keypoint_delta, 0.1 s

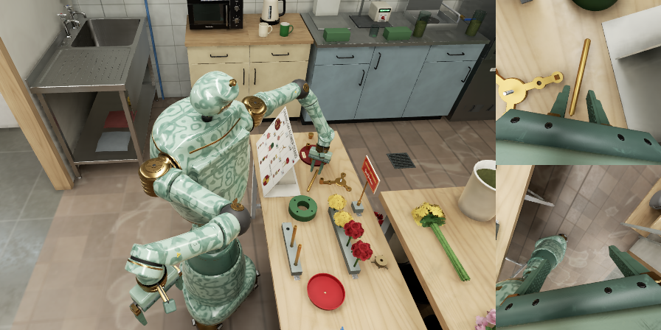R -207 876 382, 0 100 0, -64 0 -77, 110. L 386 1262 1261, -13 96 -25, -90 -1 44, 32. Base. Camera 2118, 1 70 72, 100 -2 0

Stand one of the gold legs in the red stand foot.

R500500500 L499510497501500502501500502 B500500500
